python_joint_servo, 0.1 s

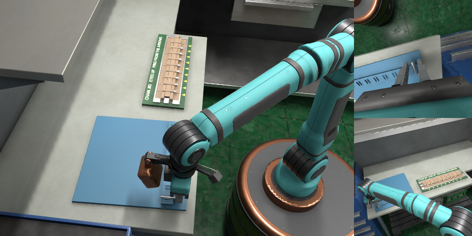R joints -30 3 99 0 77 40, 607 312 49, 0 0 -100, 17 98 0, 23. Camera 684 813 896, -7 -68 -73, -100 6 5
arm.servo_j([-0.521, 0.059, 1.732, -0.004, 1.344, 0.695])
arm.gripper.move(0.023)

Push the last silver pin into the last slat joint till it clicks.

arm.servo_j([-0.520, 0.060, 1.736, -0.004, 1.339, 0.681])
